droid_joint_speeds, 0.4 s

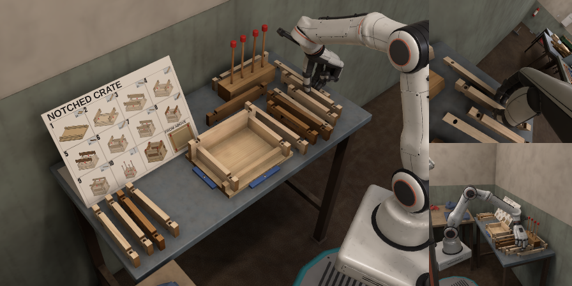R joints 32 20 101 -54 67 78, 493 -385 858, 4 11 -99, -32 -94 -12, 20, tips 21 46 176, 34 87 178, 9 87 178, -14 57 94, -31 55 84. Torso joints 401. Base. Camera 133 920 1925, 35 -60 -72, -87 -50 0

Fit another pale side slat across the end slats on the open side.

[0.00, 0.02, 0.02, 0.00, -0.04, 0.05, 0.85, 0.000, 0.000, 0.000, 0.000, 0.000, 0.000, 0.000, 0.000, 0.000, 0.000, 0.000, 0.000, 0.000, 0.000, 0.000, 0.000, 0.000, 0.000, 0.000]
